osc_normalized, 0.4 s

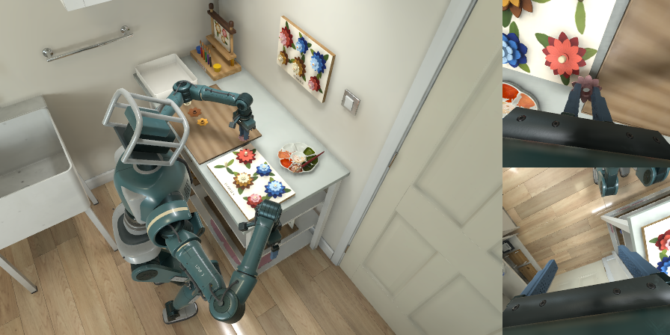R 331 -337 182, 0 1 -100, -1 100 1, 110. L 483 239 104, 0 0 -100, -29 96 0, 20. Base. Camera 35 -843 1335, 26 57 -78, 92 -39 2

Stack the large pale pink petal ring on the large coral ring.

[0.000, 0.000, 0.000, 0.000, 0.000, 0.000, -1.00, -0.040, -0.153, -0.003, -0.008, 0.002, 0.053, 0.71, 0.000, 0.000, 0.000]
